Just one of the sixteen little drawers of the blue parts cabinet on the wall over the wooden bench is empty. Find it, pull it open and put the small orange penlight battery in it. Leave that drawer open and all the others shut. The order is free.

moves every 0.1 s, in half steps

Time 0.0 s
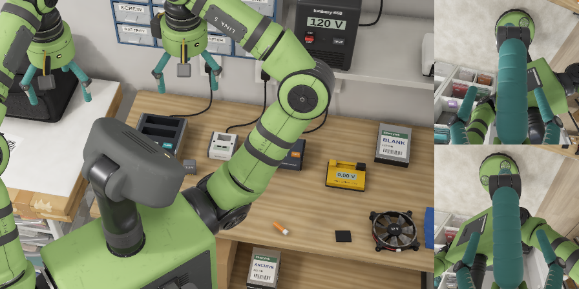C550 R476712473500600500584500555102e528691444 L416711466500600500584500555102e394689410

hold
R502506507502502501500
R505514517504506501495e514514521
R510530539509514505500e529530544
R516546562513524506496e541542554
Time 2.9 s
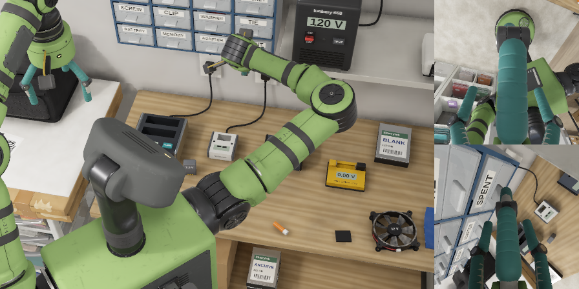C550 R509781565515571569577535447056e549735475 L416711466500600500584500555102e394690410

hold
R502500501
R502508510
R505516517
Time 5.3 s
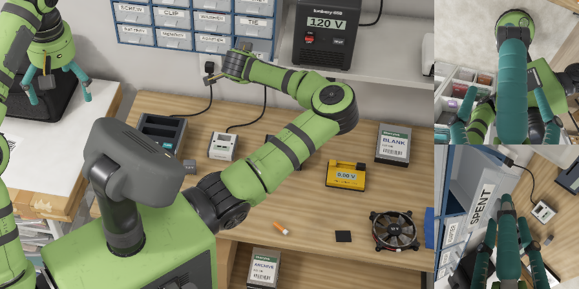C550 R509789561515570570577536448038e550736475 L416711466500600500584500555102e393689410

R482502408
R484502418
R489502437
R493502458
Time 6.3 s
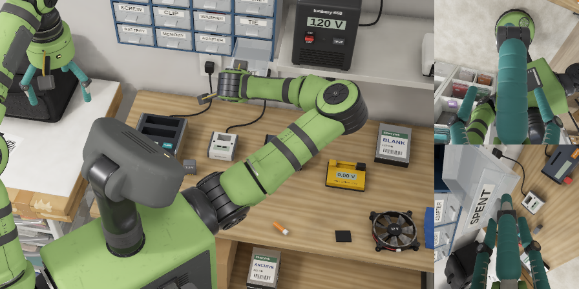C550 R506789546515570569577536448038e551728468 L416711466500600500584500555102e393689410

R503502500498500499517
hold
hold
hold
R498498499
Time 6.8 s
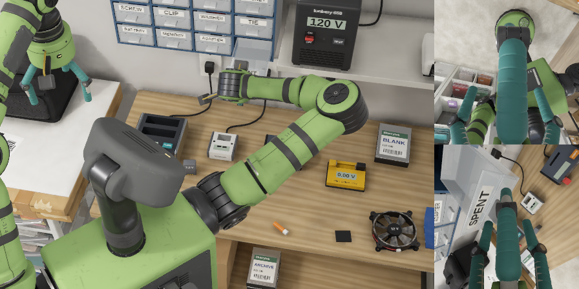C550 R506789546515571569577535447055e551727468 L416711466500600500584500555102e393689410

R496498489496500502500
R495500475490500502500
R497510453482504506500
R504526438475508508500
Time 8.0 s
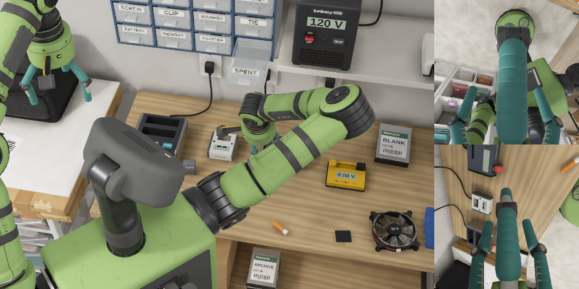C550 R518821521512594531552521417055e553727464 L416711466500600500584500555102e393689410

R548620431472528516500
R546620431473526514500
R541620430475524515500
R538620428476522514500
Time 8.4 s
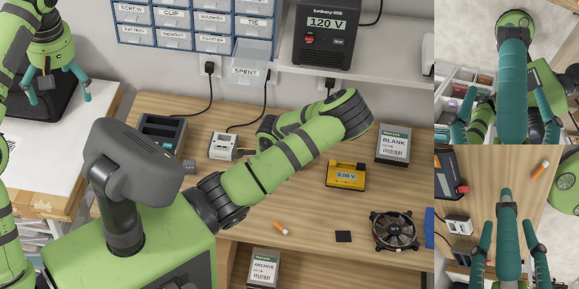C550 R526841509506599514538511408055e554733467 L416711466500600500584500555102e393689410

R533612431478520511500
R526602436482518509500
R519578448487514507500
R512556463491510505500
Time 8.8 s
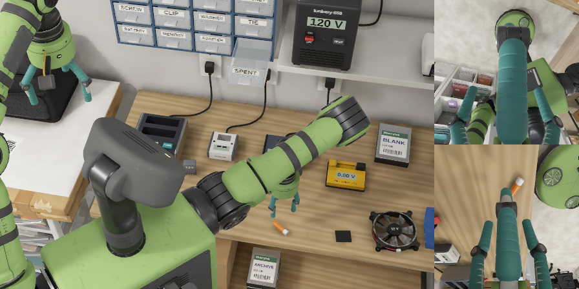C550 R531859499501600502527502404055e554742471 L416711466500600500584500555102e393689410

R506530479
hold
hold
hold
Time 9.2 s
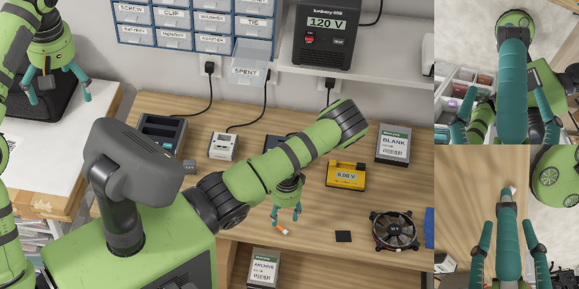C550 R532863496500600500525500403055e554744472 L416711466500600500584500555102e393689410

R502514501
R503530503
R506550502
R507562503
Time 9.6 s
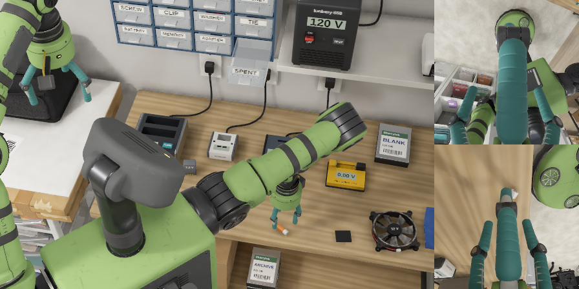C550 R532868496500600500525500403055e554748473 L416711466500600500584500555102e393689410

R506560502
R502552501
R499536502
R500524500
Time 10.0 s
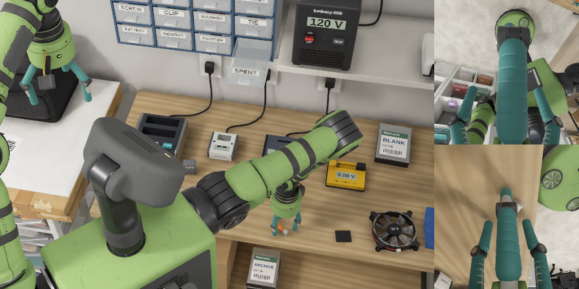C550 R533877496500600500525500403055e553756475 L416711466500600500584500555102e393689410

R500514500
hold
hold
R500500500500500500460
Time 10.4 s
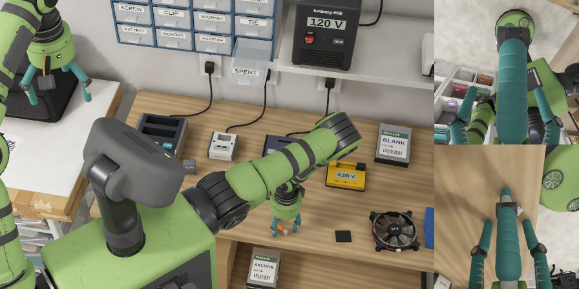C550 R533878496500600500525500403055e553757475 L416711466500600500584500555102e393689410

R500500500500500500460
R500500500500500500460
R500500500500500500466
hold
hold
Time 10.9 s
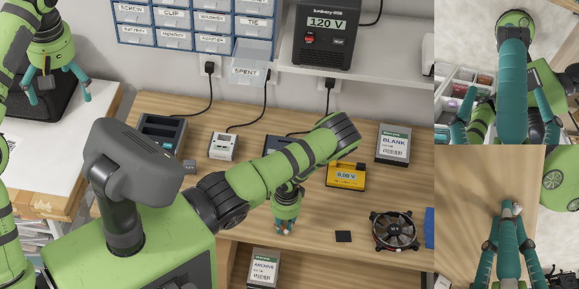C550 R533878496500600500525500403021e553757475 L416711466500600500584500555102e393689410

hold
hold
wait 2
R500490500
R499476502
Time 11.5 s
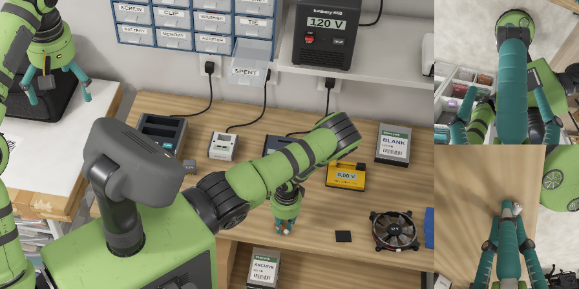C550 R533878496500600500525500403021e553757475 L416711466500600500584500555102e393689410

R498448506500502500500
R494424511
R490400518503504500500
R485384524503506500500
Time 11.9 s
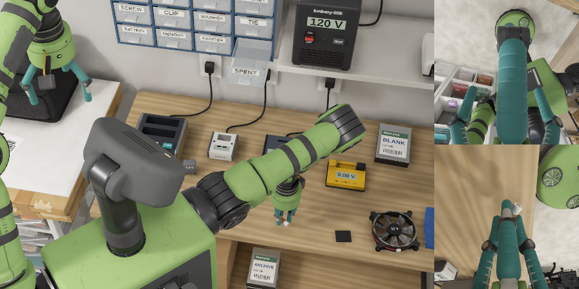C550 R532867498500600501524501403021e554748473 L416711466500600500584500555102e393689410

R483374530503508500500
R479370532503508500500
R478370534503508500500e500422456
R477370535503508500500
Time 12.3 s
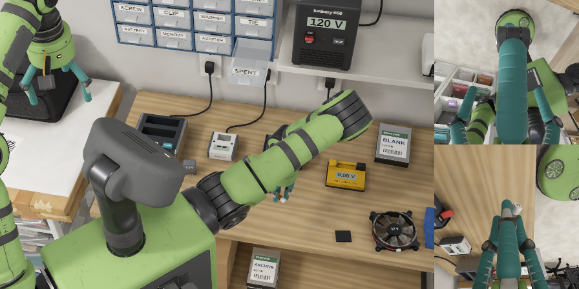C550 R529845503501600503519503402021e554733467 L416711466500600500584500555102e393689410

R475370537502508501500
R474368538502508501500
R473370540504508501500
R473370543504508501500
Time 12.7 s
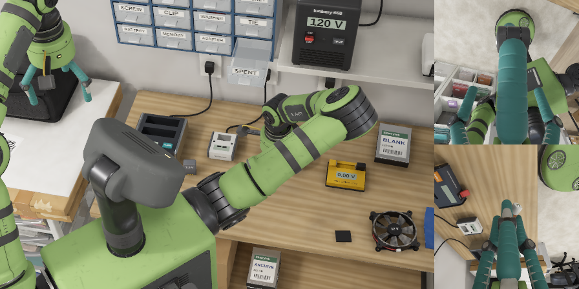C550 R525823510501600505514505401021e553723460 L416711466500600500584500555102e394690410

R472372547504508501500
R471374551503508500500
R472376557503508500500
R471380561503508500500
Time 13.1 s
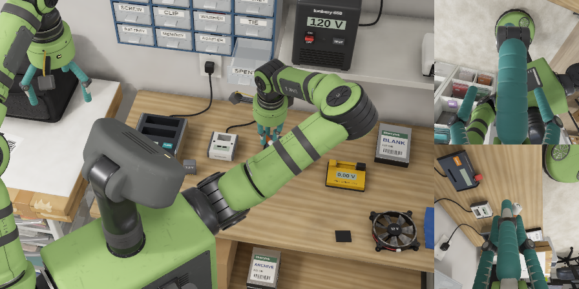C550 R520802517501600507510507401021e552719457 L416711466500600500584500555102e394690410

R472384570504508501500
R470390578504510501500
R471398590504510501500
R472408598504510501500
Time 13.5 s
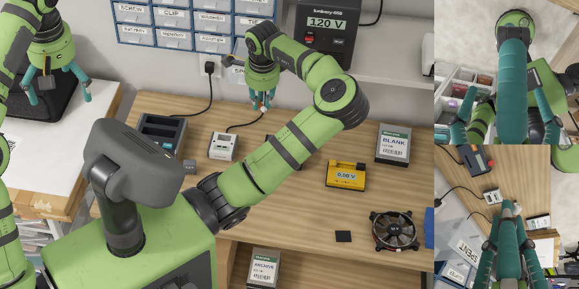C550 R515783530502600509505509401021e548718464 L416711466500600500584500555102e394690410

R476424612506510499500
R478440619506510499500
R482460620506510499500
R485476614
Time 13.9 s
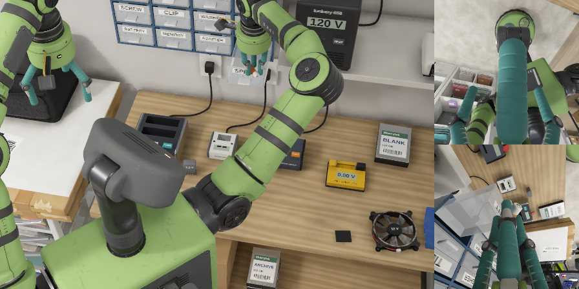C550 R512771548503599511499511401021e536716477 L416711466500600500584500555102e394690410

R490490592504506501500
R494496567504504501500
R500500538
hold
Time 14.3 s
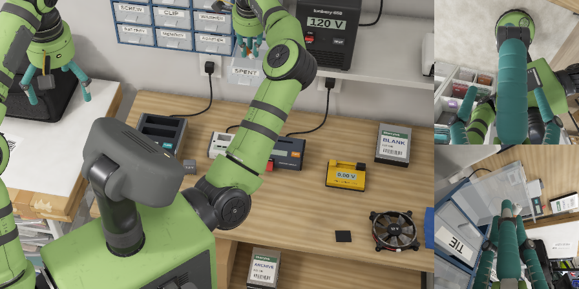C550 R510770561503599513497513401021e526716486 L416711466500600500584500555102e394690410

R502500504
hold
hold
R500512503
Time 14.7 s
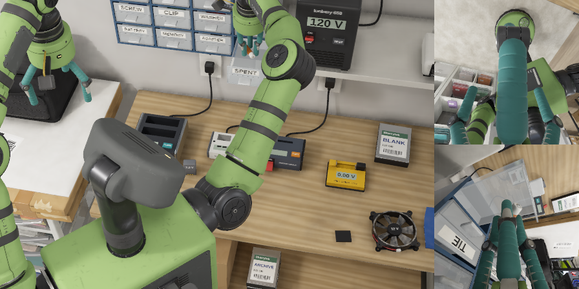C550 R510770562503599513497513401021e526716487 L416711466500600500584500555102e394690410

R502524504
R502544507
R502558507
R502566507
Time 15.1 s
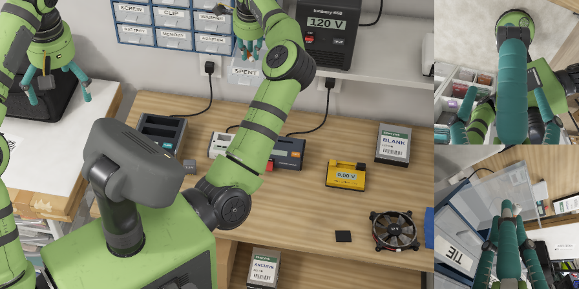C550 R510776563503599513496513401021e526718488 L416711466500600500584500555102e394690410

R504568508
R502558510
R502548507
R499532504
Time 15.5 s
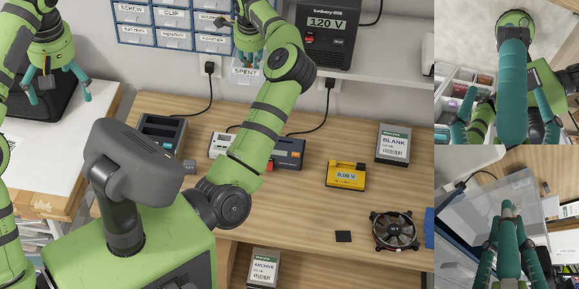C550 R511786564503599513497513401021e527722489 L416711466500600500584500555102e394690410

R499520502
R500510500
R500504500
hold
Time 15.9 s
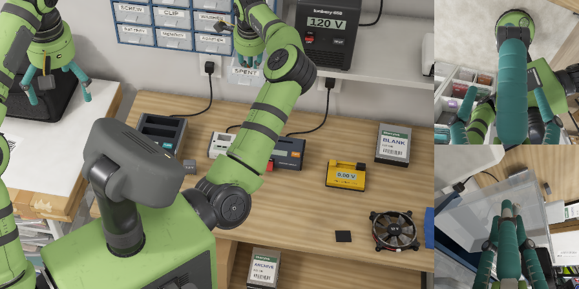C550 R511789564503599513497513401021e527723490 L416711466500600500584500555102e394690410

hold
R500500500500500500513
hold
hold
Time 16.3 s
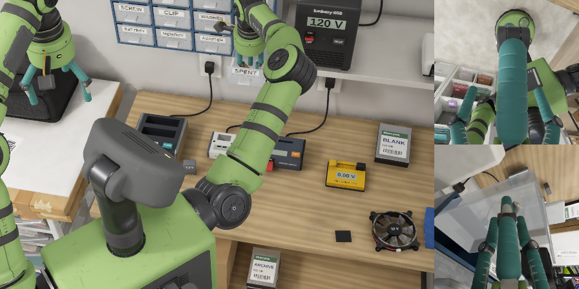C550 R511789564503599513497513401035e527723490 L416711466500600500584500555102e394690410

hold
R500498500
R500492500
R498484499
R498466496
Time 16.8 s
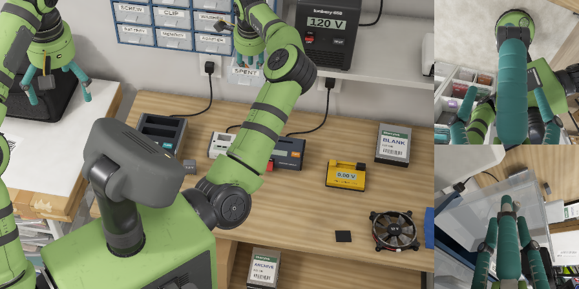C550 R511788564503599513497513401034e527723490 L416711466500600500584500555102e394690410

R498446493
R498426490
R497414487500500500505
R495410475
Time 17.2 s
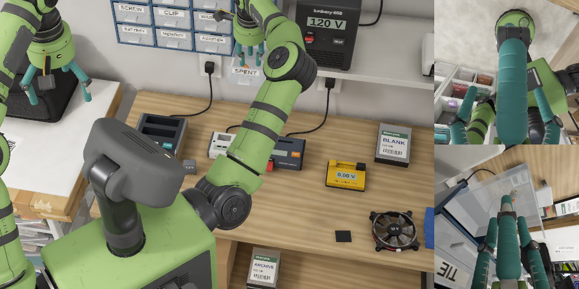C550 R510777563503599513496514401035e526719488 L416711466500600500584500555102e394690410

R492414460500500500516
R488426436
R483434416500500500513
R481442402
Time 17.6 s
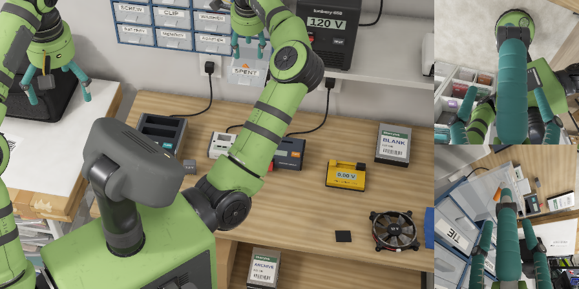C550 R508764554503599514497514401061e530713480 L416711466500600500584500555102e394690410

R480446401498500499506
R483456416
R486468437
R492484465
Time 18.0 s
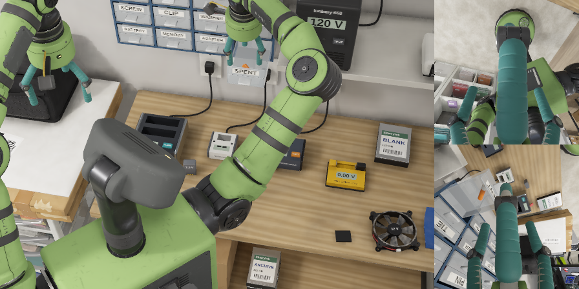C550 R505756539503599514497514401067e536709470 L416711466500600500584500555102e394690410

hold
R500500497
hold
hold
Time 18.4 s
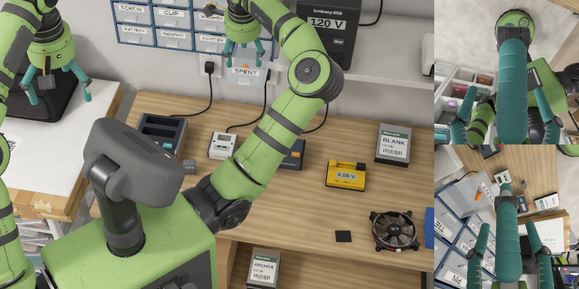C550 R505755538503599513497513401067e537708469 L416711466500600500584500555102e394690410

hold
hold
hold
hold
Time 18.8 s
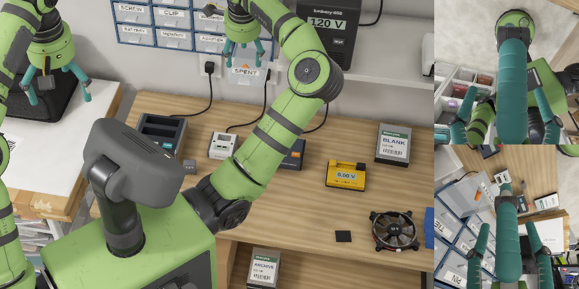C550 R505755537503599513497513401067e537708469 L416711466500600500584500555102e394690410

hold
hold
hold
hold
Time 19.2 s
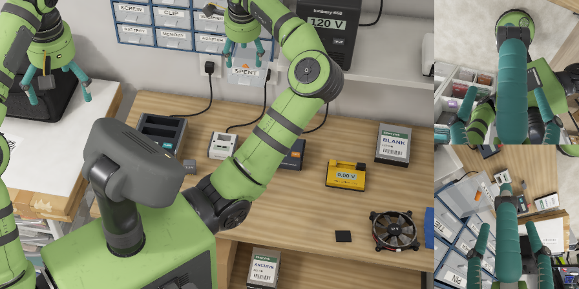C550 R505755537503599513497513401067e537708469 L416711466500600500584500555102e394690410

hold
hold
hold
hold
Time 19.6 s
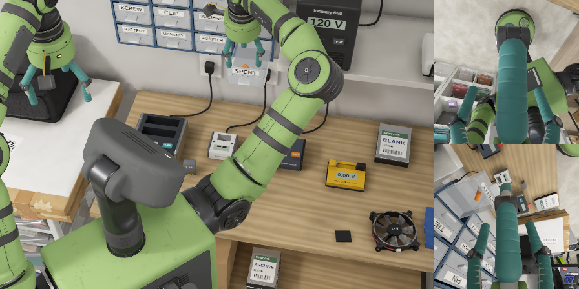C550 R505755537503599513497513401067e537708469 L416711466500600500584500555102e394690410

done
